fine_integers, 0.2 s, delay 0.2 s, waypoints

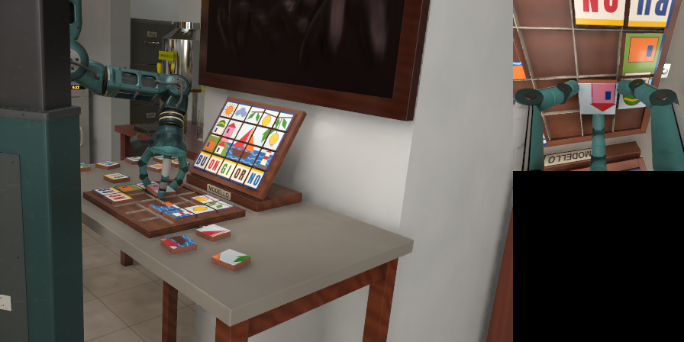R 188 -181 833, 4 16 -99, 91 41 11, 55, tips 0 -38 152, 32 18 152, -28 16 152. Base. Camera -957 -653 1195, 95 19 -24, 21 -97 6
18808,-18100,83349,-16655,-25947,-2451,5469,0,-3757,15193,3158,1823,15240,-2849,1645,15177,0,0,0

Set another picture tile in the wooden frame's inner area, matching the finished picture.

18859,-18157,83238,-16641,-25842,-2492,5921,0,-4053,15194,3362,1983,15251,-3105,1777,15179,3,0,1
